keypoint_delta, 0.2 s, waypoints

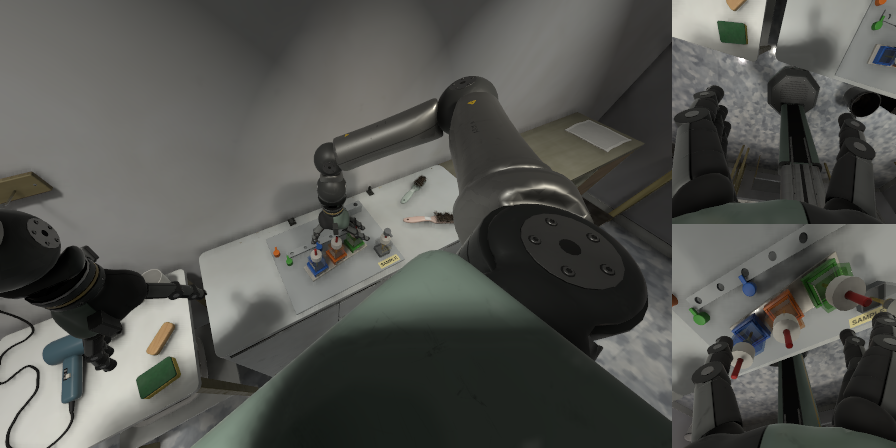R -1 659 435, 4 100 0, 99 -4 12, 126, tips 0 -72 146, 23 96 134, 0 74 147, -23 102 130. L -309 421 109, 0 100 0, 78 0 63, 126, tips 0 76 145, 23 -74 147, 0 -74 147, -23 -74 147. Base. Head -39 53. Camera 802, 0 80 60, 100 0 0

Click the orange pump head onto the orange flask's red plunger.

R500499500t500498499i500506495m500499500r500501499 L500500500500500500500500500 B500500500
